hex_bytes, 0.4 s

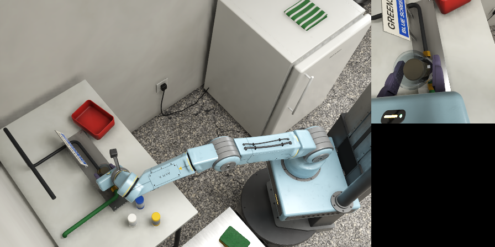R -205 1478 627, -48 61 63, 79 0 61, 53. Base. Camera 1583, 4 87 49, 100 -5 0

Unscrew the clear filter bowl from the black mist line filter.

8627B7859BE77F750064C800800800
